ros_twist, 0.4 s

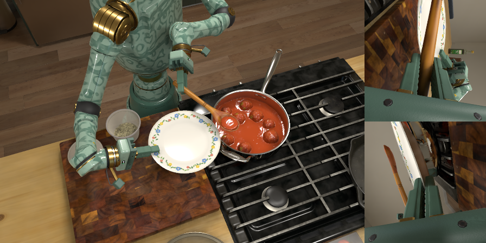R 337 -503 159, 66 68 -31, -22 -22 -95, 3. L 322 -276 198, 42 -83 -36, -16 -46 87, 17. Camera 629 -873 1032, -25 48 -84, 90 44 -1

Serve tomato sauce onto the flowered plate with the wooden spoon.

right_twist: {linear: {x: 0.000, y: 0.000, z: 0.000}, angular: {x: 0.00, y: 0.00, z: 0.00}}
right_gripper: {position: 0.000}
left_twist: {linear: {x: -0.092, y: -0.034, z: 0.004}, angular: {x: 0.27, y: -0.17, z: -0.62}}
left_gripper: {position: 0.000}
